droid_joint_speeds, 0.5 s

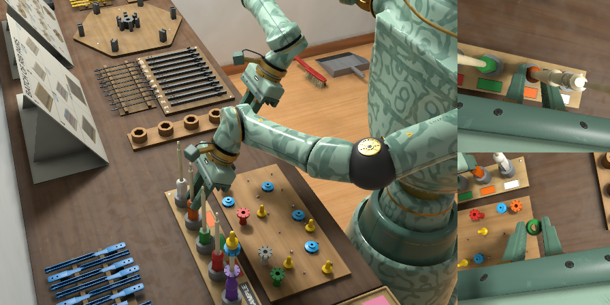R joints 94 50 -98 135 -162 99 58, 453 -177 932, 50 1 -86, 1 -100 0, 23. L joints 82 -2 -91 61 71 -84 -84, 626 -43 853, 50 0 -87, 1 -100 0, 22. Torso joints 292. Base. Camera 864 734 1706, -29 -69 -66, -92 38 0

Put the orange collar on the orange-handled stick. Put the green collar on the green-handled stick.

[0.00, 0.00, 0.00, 0.00, 0.00, 0.00, 0.00, 0.87, -0.02, -0.01, -0.01, -0.02, -0.02, 0.02, -0.01, 0.89, 0.000, 0.000, 0.000, 0.000]
